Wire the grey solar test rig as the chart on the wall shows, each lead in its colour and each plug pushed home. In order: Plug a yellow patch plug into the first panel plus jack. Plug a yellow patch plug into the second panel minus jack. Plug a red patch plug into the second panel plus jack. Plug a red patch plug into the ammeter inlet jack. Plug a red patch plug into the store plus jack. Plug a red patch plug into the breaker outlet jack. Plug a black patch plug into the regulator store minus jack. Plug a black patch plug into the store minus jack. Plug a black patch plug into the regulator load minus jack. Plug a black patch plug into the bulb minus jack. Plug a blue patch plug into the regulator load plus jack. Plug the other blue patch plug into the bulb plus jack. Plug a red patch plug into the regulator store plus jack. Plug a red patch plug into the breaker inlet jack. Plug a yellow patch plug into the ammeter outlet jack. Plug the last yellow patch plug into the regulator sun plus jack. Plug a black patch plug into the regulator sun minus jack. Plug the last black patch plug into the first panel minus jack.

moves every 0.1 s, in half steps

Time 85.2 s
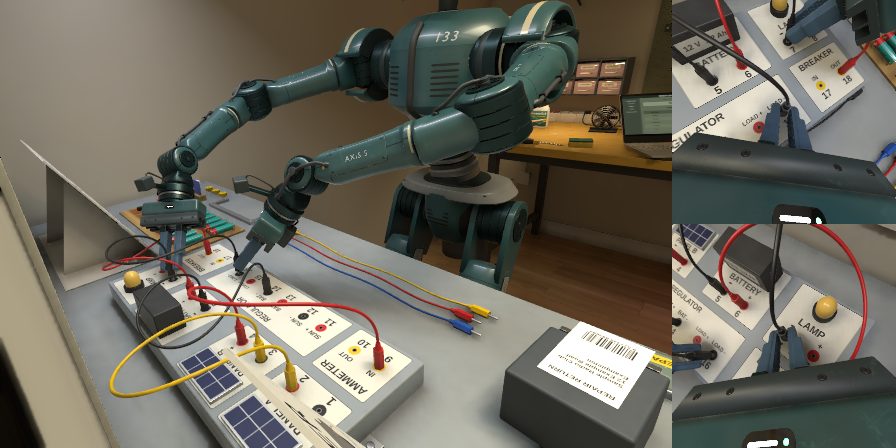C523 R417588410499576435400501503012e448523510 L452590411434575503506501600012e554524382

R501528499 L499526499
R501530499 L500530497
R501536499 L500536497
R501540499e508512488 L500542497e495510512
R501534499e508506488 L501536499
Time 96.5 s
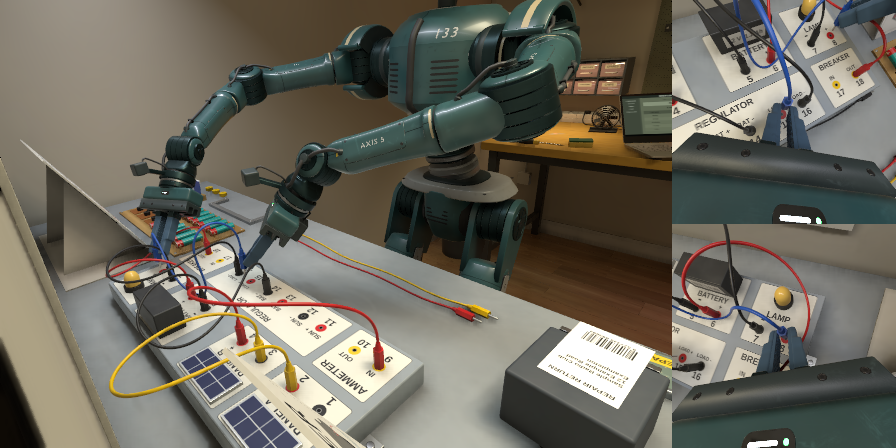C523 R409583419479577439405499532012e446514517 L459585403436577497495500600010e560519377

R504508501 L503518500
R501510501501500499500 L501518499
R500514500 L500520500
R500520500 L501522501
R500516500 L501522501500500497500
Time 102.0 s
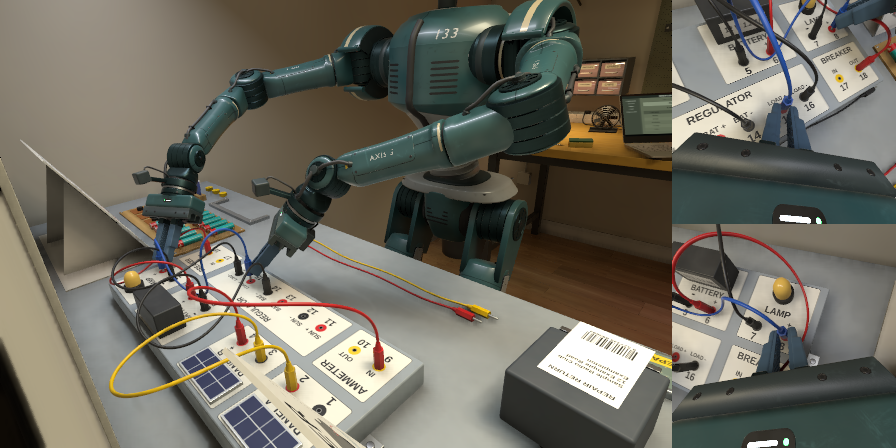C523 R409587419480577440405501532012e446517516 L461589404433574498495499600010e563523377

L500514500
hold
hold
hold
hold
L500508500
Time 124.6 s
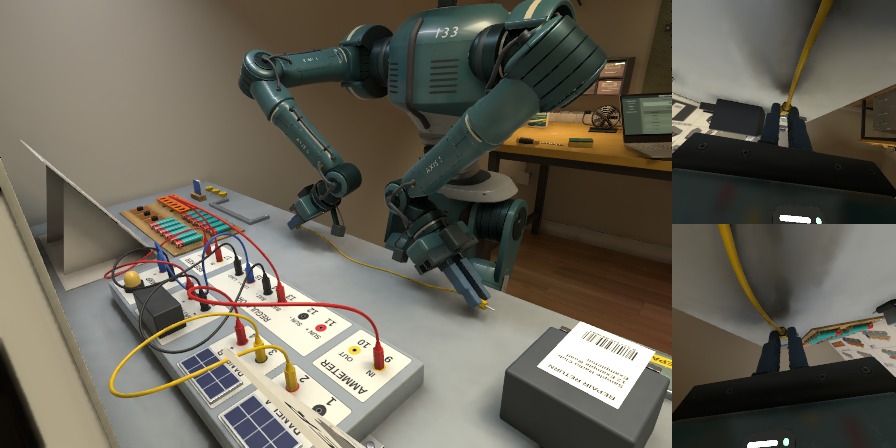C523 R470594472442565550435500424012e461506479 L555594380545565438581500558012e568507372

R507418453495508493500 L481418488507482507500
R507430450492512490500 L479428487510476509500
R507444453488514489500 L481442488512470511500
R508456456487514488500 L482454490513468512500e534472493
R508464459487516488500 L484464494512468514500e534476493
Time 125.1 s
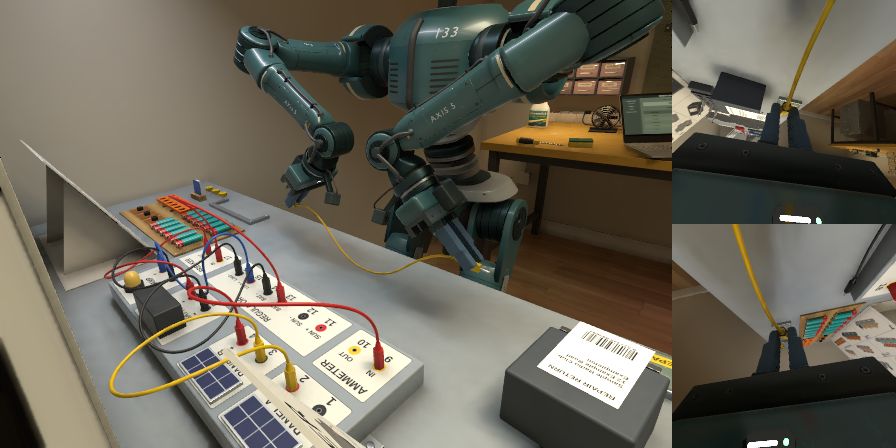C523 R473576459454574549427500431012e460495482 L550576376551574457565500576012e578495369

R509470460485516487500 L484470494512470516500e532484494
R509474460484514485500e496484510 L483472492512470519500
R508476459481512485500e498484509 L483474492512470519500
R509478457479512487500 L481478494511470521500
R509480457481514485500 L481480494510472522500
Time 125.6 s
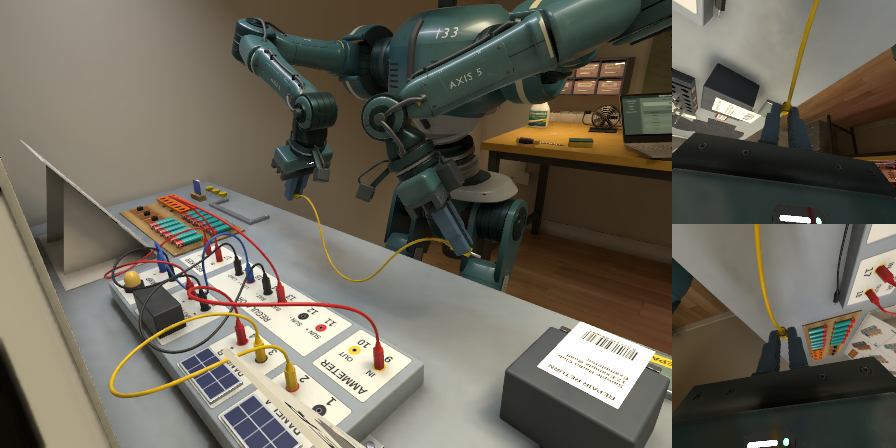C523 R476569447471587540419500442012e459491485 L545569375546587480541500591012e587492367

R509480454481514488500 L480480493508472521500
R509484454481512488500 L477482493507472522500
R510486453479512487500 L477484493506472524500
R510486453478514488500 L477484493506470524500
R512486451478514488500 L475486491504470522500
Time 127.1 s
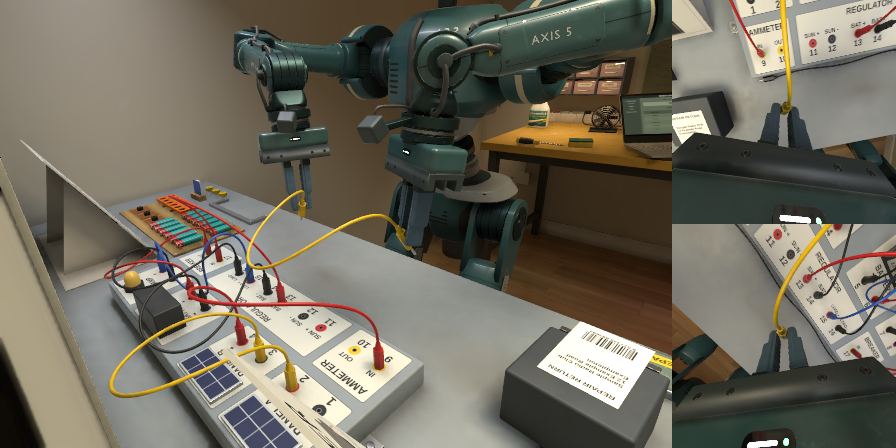C523 R484560403506598480404501472012e458497484 L522561366481598494468500595012e607495366

R513508423463502491500e502524491 L461510478488496535500
R514512424463500491500 L461512478488500535500
R513518423463498491500 L460518475486500536500
R513526420464498489500 L459526474486500536500e511520499
R515542417468500490500 L456542474490500532500
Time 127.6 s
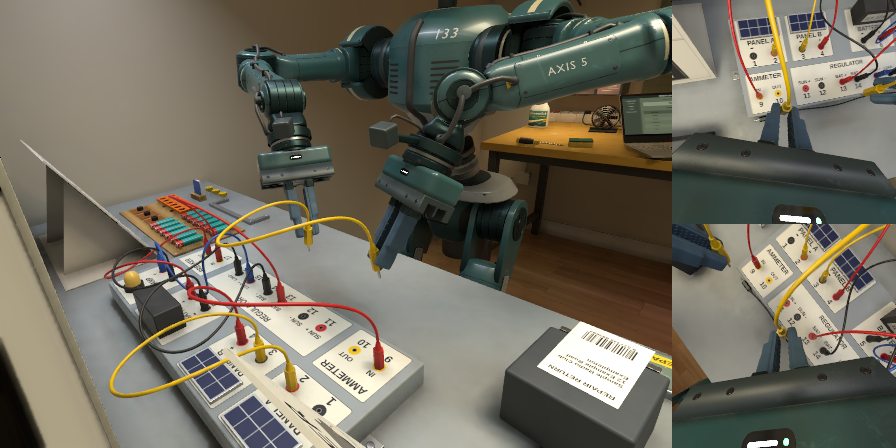C523 R487564382515585449404500473012e460507481 L511565359450585482466500594012e612501366

R515556417473500492500 L458556475492500527500
R512564436483500495500 L469568480494500516500
R508566459493500499500 L481568488
R503556479e526530480 L491556495
R502542491 L497542497
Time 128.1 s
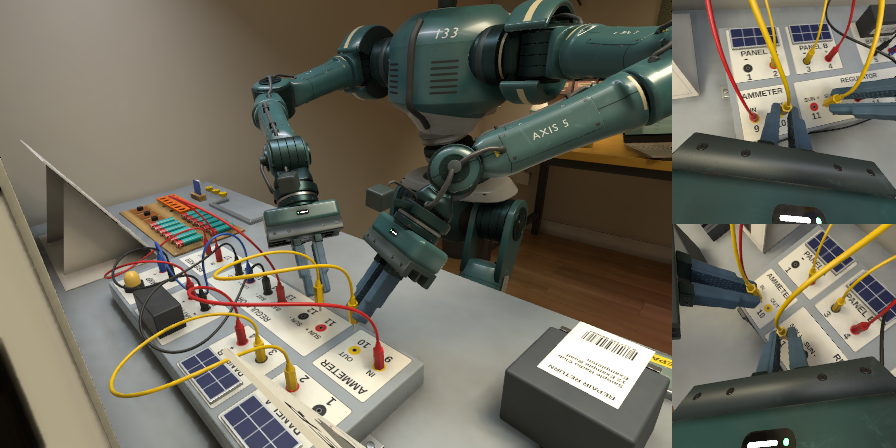C523 R490580367518577438404501473012e468521473 L504582355439577479467500594012e607510365

R501522499 L499524499
L500508500
hold
hold
hold
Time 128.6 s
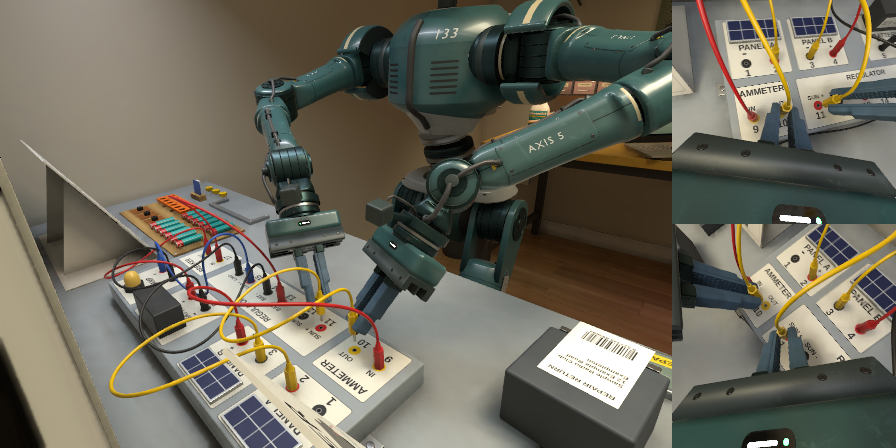C523 R490583367517577438404500473012e469523472 L504585355440577479466500594012e606511365

hold
hold
hold
hold
hold
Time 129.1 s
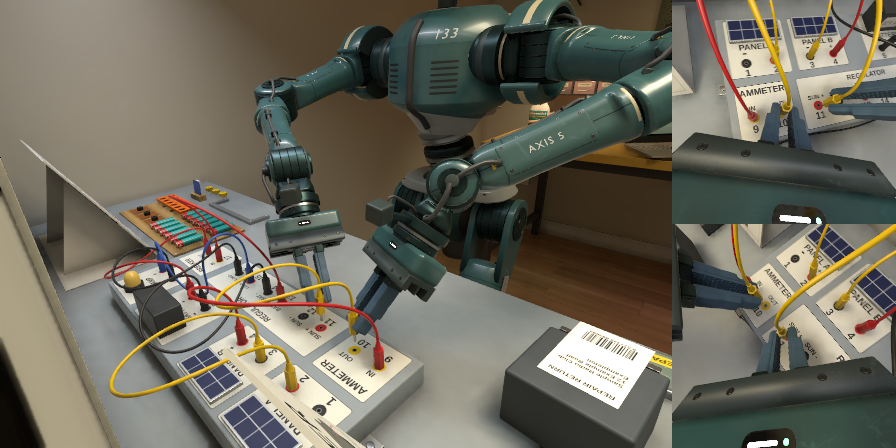C523 R490583367517577438404500473012e469522472 L504585355440577479466500594012e606511365

hold
hold
hold
hold
hold
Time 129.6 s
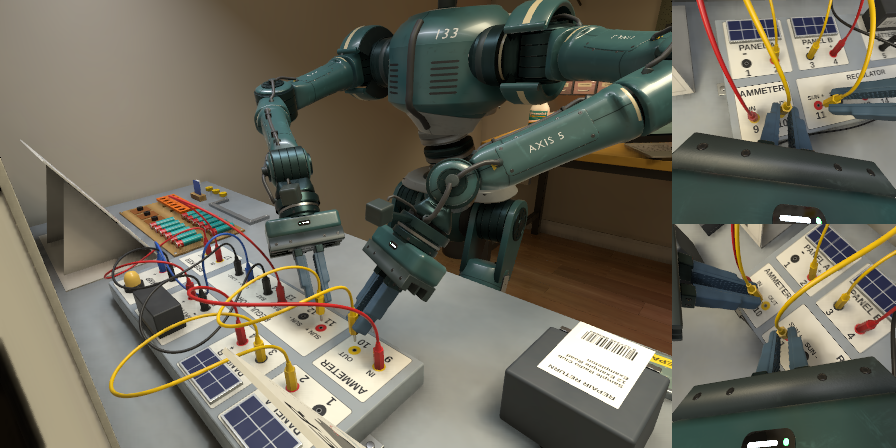C523 R490583367517577438404500473012e469522472 L504585355440577479466500594012e606511365

R498508496 L499510499500500503500
R497516495499498499500 L499522499500500506500
R498522496 L499528499502500504500
R500522500 L500524500
R503514500 L500512500
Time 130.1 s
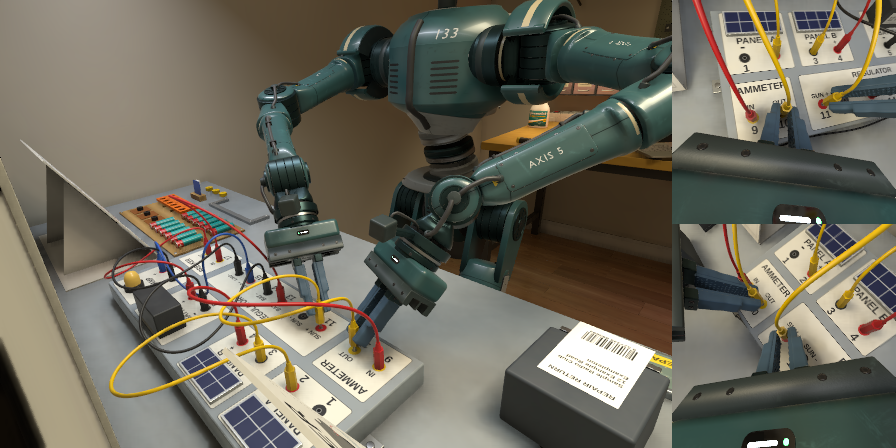C523 R489587366518576438404501473012e471526472 L504589354438575479466498594012e606515366

L500508500
hold
hold
hold
hold
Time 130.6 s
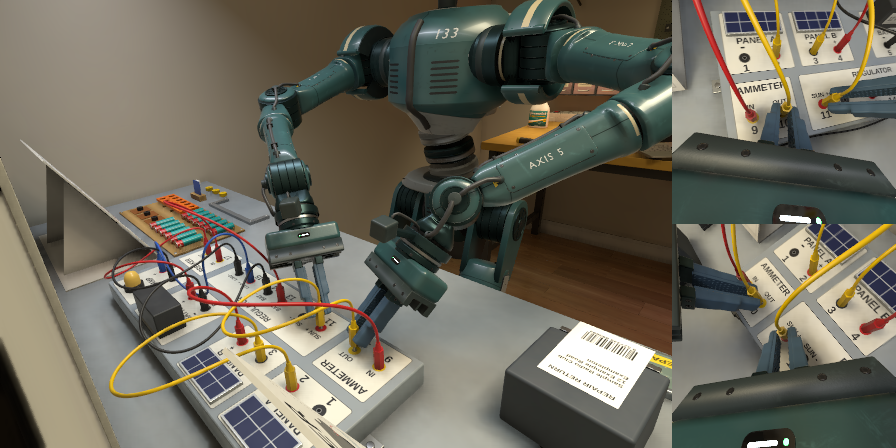C523 R489587366518576438404500473012e471526472 L504590354437575479466498594012e606515366

R500510500 L500516500
R500516500 L500522500
R500520500 L500528500
R501524499 L500530500
R501530499 L500536500e486510501
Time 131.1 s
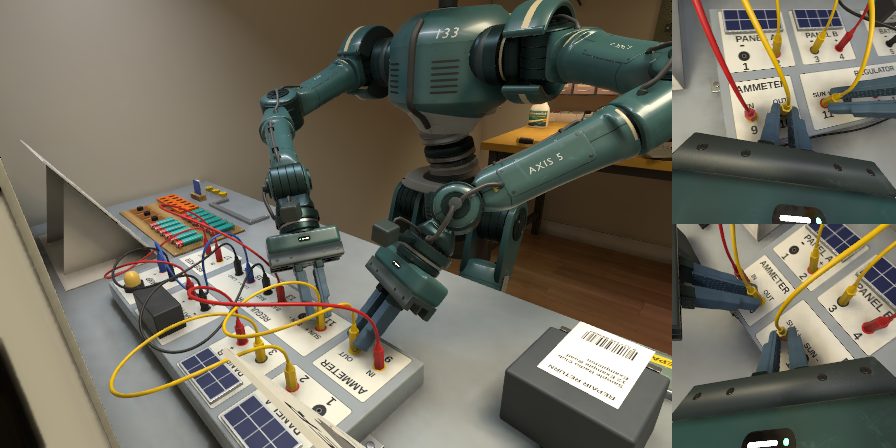C523 R489589366518576437404500473012e472528472 L504591354436574478466499594012e606516366

R501528499 L500542500e486510501
R501530499 L501542501e486512501
L501534501e492508500
R501530499506500500500 Le489506501
hold
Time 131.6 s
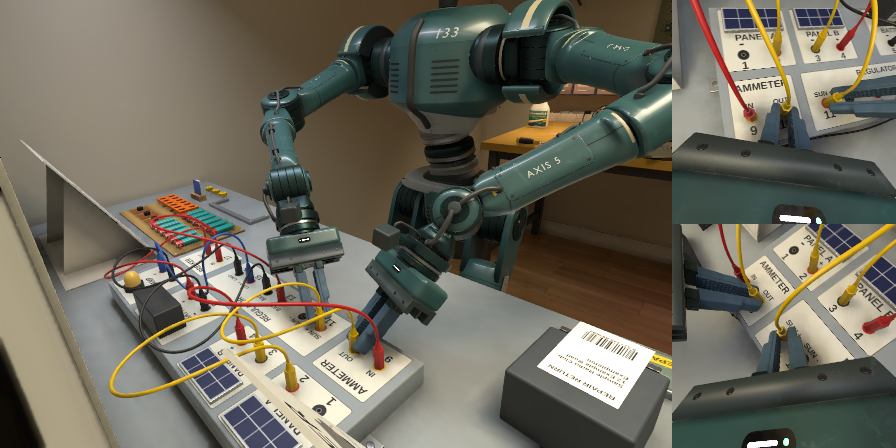C523 R489589366518575436404500473012e472528472 L504592354436573478466499594012e605517366

hold
hold
hold
hold
hold
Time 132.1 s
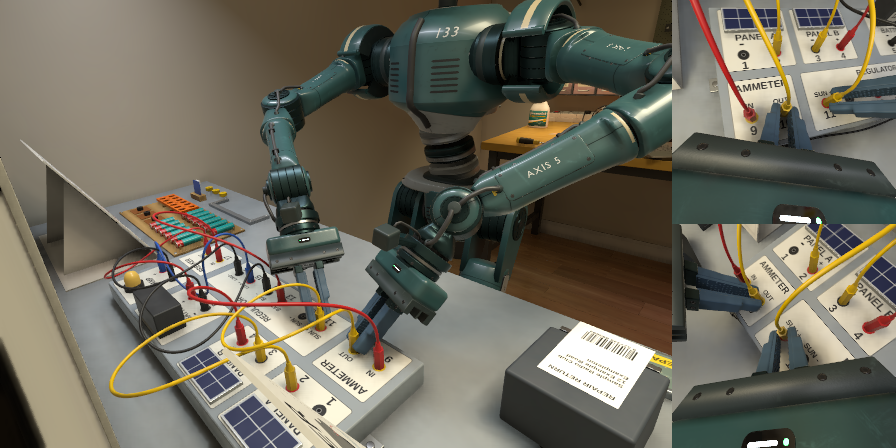C523 R489589366518575436404500473012e472528472 L504592354436573478466499594012e605517366

hold
hold
hold
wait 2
R501516499 L501518501
R500504500506500500511 L501504501504500493511
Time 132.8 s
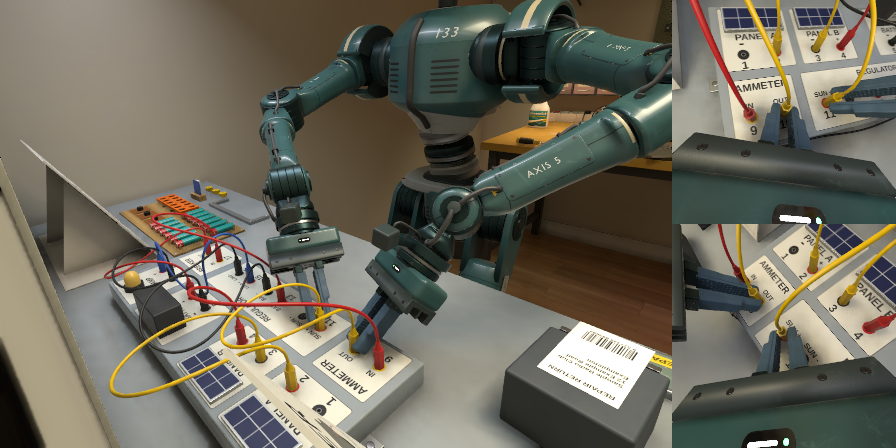C523 R489590366518575437404500473013e472528472 L504592354436574478466499594012e605517366

R500502500 L501500501
hold
hold
R499494501 L501496501
R494472516 L510480504
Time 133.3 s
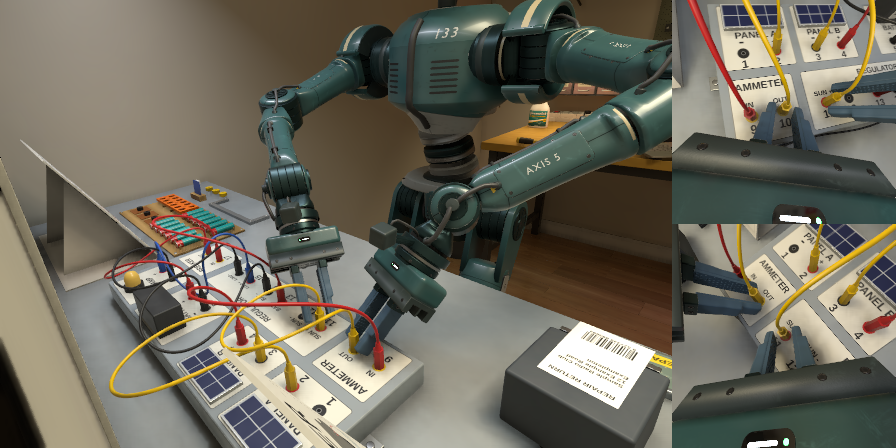C523 R489589366518576438404501473023e471527472 L504591355438576479466498594023e605515366

R486448536501500501500e455456532 L517460508
R480438558e442448550 L522446512
R477440571e440450564 L522444514
R469448582503498500500 L519446515501504496500
R465456590507496501500 L517450518502508491500
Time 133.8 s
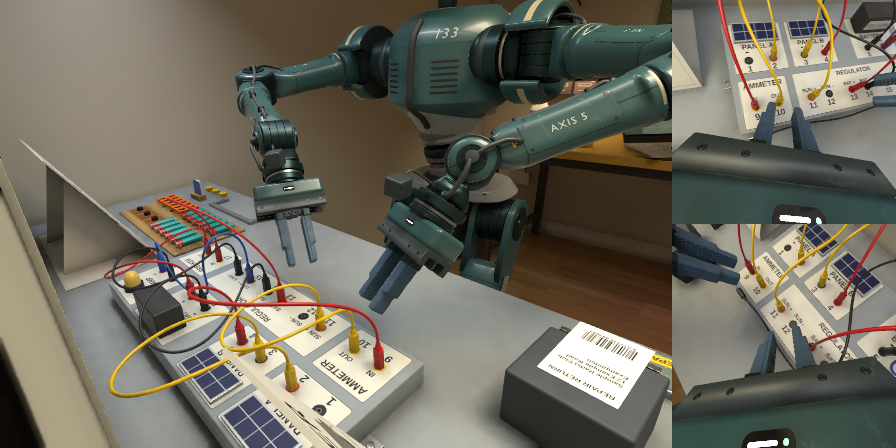C523 R483573384518577439404500472023e457515486 L510577358439577481468499595023e613509366

R461464597510496501500 L515458519504514487500
R461472600511494502511e462466584 L514464521506518481517e494462500
R461482594514490505500 L510468519506522476500
R464488588514490505500 L507472519506524473500
R466494580514490505500 L505480521504524471500
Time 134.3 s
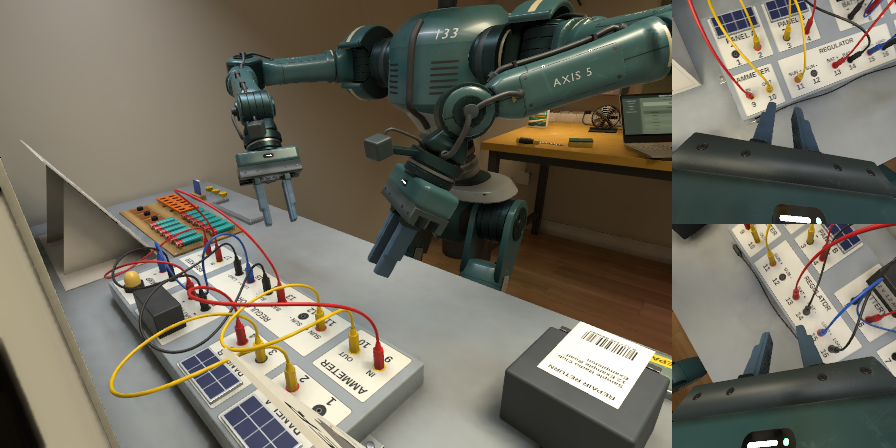C523 R472566409518584449406500466034e447507507 L513568363454589495486499599023e612500366

R467498573514490505500 L502484518503526473500
R468500568514490505500 L502488515501526472500
R468502565513490504500 L502490515500524470500
R468504563513490504500e496490540 L501490517498524472500e470488500
R469506561513490506500e499488537 L501492517496524472500e448480504
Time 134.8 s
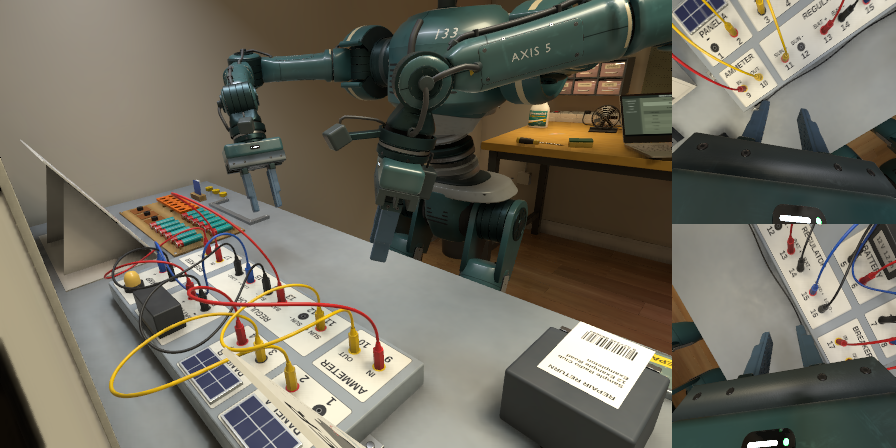C523 R463566427518590461410500457034e445505521 L513564368478598503510499600040e601496366

R469508558513490506500e499492534 L502498515494524471500e442476507
R468510557512492505500 L499498516494524471500e441482509
R469510553512492505500 L499500516493524472500e442488510
R470512548513490506500 L498500514492524474500e443488513
R470514546513490506500 L498502514491524474500e443488516
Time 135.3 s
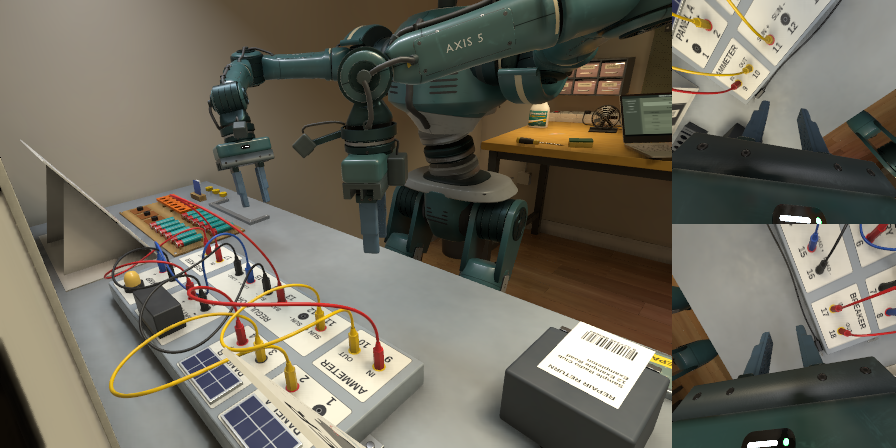C523 R455569442516595473414500449034e445504529 L513564372506600499532500595040e585491368

R470514543512492508500 L498504514489524474500
R471514538512492508500 L498506514487524475500
R471514536512490508500 L498508514486526474500
R472514531510490507500 L498512514486526474500
R475516528510492507500 L496512513485524475500
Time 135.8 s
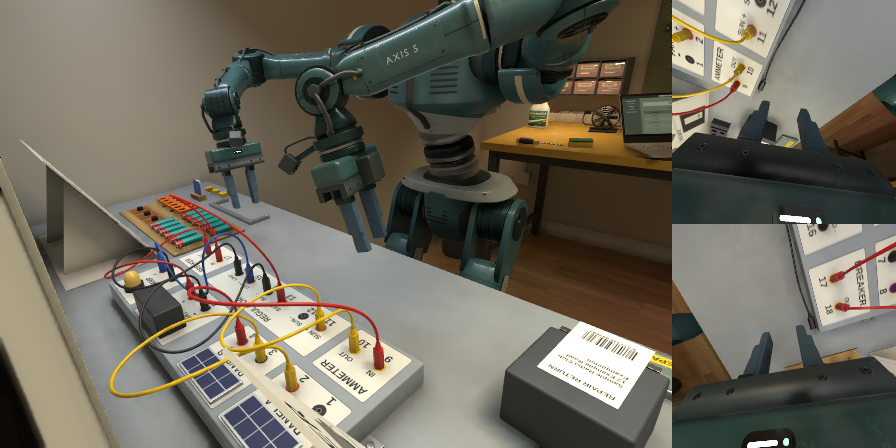C523 R447573452511598484419500442034e445504533 L513566376528595483554499584040e569489373

R474518525512492508500 L496514513483524477500
R474518520510490509500 L496516510482524478500
R477516517509490508500 L496518510481524480500
R477518514509492508500 L496520513481524480500
R478520510509494508500 L496522513481524480500e452506535
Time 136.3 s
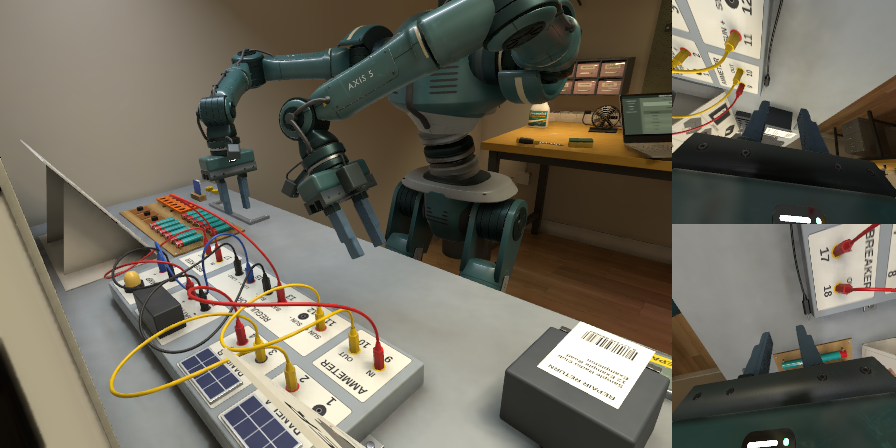C523 R440578457504600494424499435034e445505532 L512570379539582459572500570040e556491381

R476520506507494507500 L495526509479524481500
R475522501506494505500 L495532509476524481500
R473528497506494505500 L495542512478522483500
R470536489e498508469 L495558512481518488500
R469538483501498501500 L495568509485514492500
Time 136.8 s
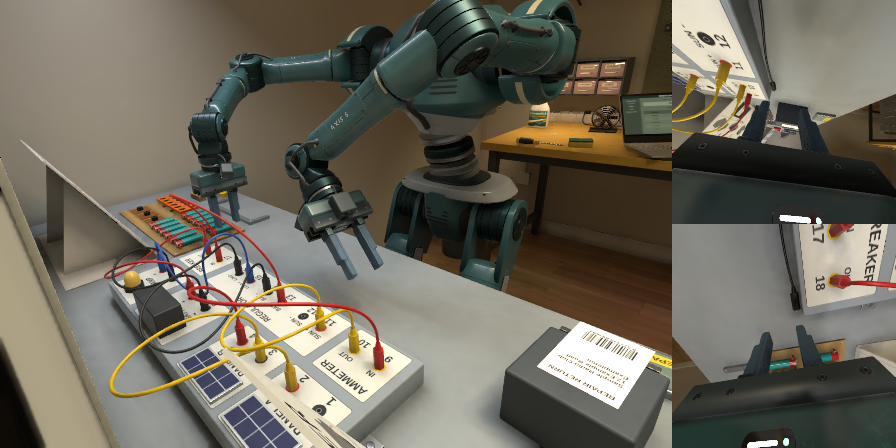C523 R433586456500600499427499432034e445507527 L510582382540566437584500554040e543498391

R475530483 L496560504493508496500
R482522487 L497544503
R491512492 L500524503
L501508501
hold
hold
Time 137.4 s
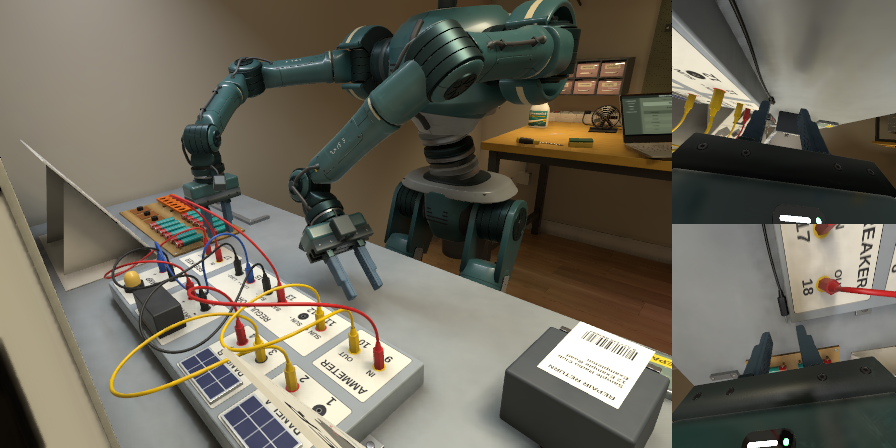C523 R430590453500600499427499432034e445509522 L510590383539564434586500552040e540506394

hold
R497514497498504496482
R494526495495506493500
R496532496495504493500
R500532497
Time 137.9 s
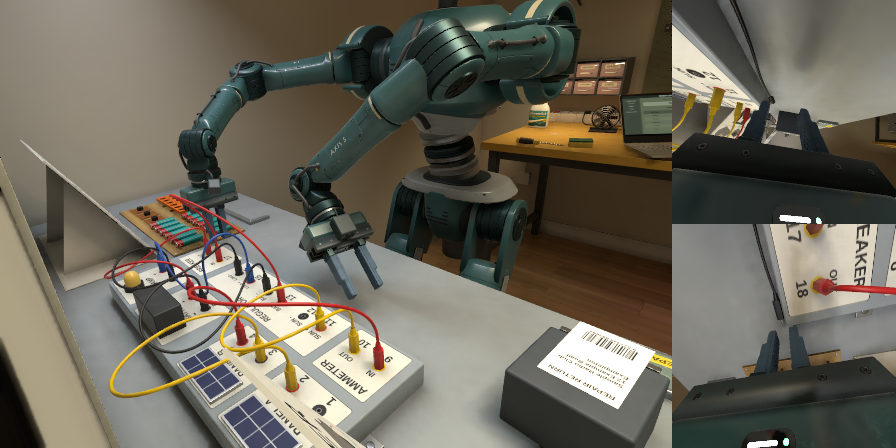C523 R428593452503600496425499434016e445512522 L510590383539565434586501552040e540506393

R503542500
R503552500
R504560498
R506568500
hold
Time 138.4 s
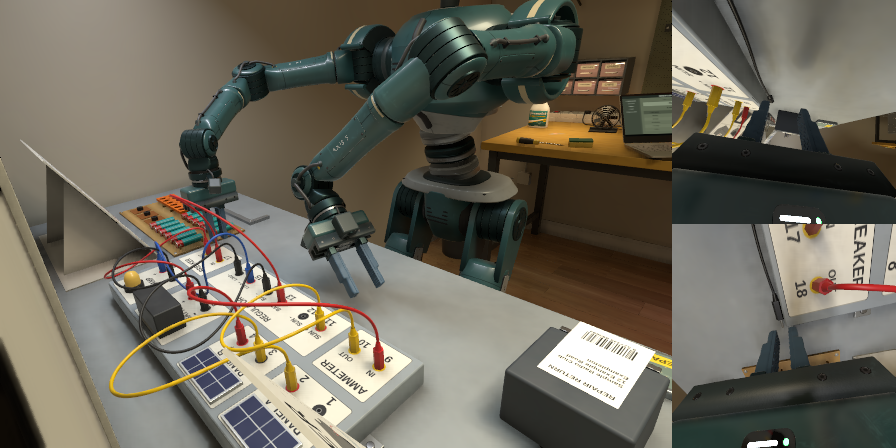C523 R428593452502600494425498434015e445513522 L511590383539564434586501552040e540506394

R493508496501500499500
hold
hold
hold
hold
